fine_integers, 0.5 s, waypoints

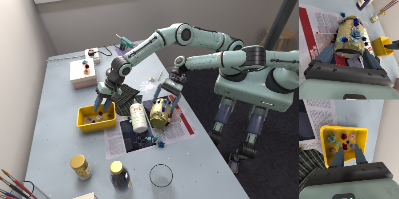R 508 -595 86, 48 -34 -81, 66 -46 59, 34. L 333 -365 49, 84 -7 -54, 21 -87 45, 87. Camera 890 -106 679, -62 -37 -69, -47 88 -5
50771,-59497,8580,22664,11785,3725,3395,33270,-36539,4898,24467,5905,13124,8735

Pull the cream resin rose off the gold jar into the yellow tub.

50475,-58585,10211,22672,11788,3726,3444,33283,-36542,4889,24462,5893,13137,7727
